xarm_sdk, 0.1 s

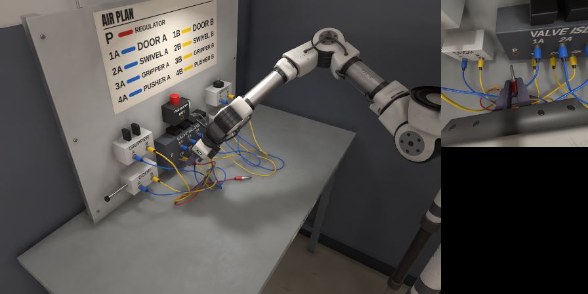R 838 184 946, 57 12 -82, 20 -98 -1, 13. Base. Camera 288 804 1576, 47 -67 -57, -82 -57 0
arm.set_servo_cartesian([837.8, 183.8, 945.5, -179.6, -35.4, 11.6])
arm.set_gripper_position(97)
base.move(0.0, 0.0, 0.0)

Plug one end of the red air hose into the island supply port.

arm.set_servo_cartesian([849.6, 183.7, 928.5, -180.2, -35.6, 1.4])
arm.set_gripper_position(0)
base.move(0.2, 0.0, 0.0)
